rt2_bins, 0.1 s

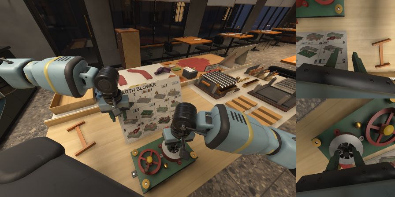R 412 -7 104, 0 0 -100, -50 87 0, 37. L 409 261 183, 0 1 -100, -52 85 0, 40. Base. Camera 184 30 560, 71 27 -65, 36 -93 0

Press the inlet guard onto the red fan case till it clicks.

0 128 120 137 128 128 125 92 128 128 128 128 128 128 162 128 128 128
